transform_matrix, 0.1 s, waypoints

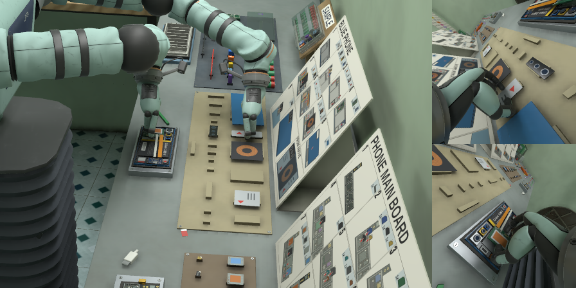R 376 45 27, 0 -1 -100, 5 -100 1, 20, tips 14 16 91, 14 61 92, 6 38 53. L 593 100 7, 0 1 -100, -3 100 1, 12, tips 14 -22 91, 15 -56 92, 5 -37 56. Base. Camera 530 -1356 853, -1 86 -52, 100 4 5
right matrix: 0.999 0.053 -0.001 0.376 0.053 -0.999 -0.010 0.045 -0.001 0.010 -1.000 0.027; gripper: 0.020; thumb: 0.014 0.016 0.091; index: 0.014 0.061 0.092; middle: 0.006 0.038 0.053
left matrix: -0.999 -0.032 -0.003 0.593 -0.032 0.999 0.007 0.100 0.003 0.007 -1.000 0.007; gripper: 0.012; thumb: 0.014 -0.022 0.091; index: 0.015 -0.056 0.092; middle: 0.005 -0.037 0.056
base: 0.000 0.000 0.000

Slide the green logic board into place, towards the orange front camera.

right matrix: 1.000 0.025 -0.002 0.375 0.025 -1.000 -0.005 0.053 -0.002 0.005 -1.000 0.025; gripper: 0.005; thumb: 0.014 0.023 0.089; index: 0.015 0.054 0.090
left matrix: -0.999 -0.032 -0.009 0.593 -0.032 0.999 -0.004 0.100 0.009 -0.003 -1.000 0.006; gripper: 0.000; thumb: 0.014 -0.025 0.089; index: 0.015 -0.051 0.090
